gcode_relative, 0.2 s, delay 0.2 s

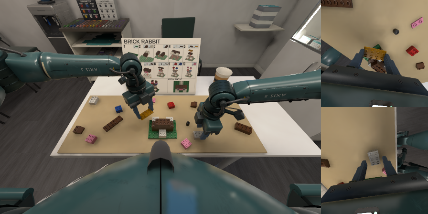R 346 -170 787, 0 0 -100, -100 -2 0, 46. L 420 68 824, -7 -12 -99, 63 -78 5, 57. Base. Head 0 49. Camera 107 0 1214, 66 0 -75, 0 -100 0

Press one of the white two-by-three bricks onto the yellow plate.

T2 G91 G1 X-13.1 Y-26.4 Z5.5 A2.4 B-1.9 C-12.5 S47.0
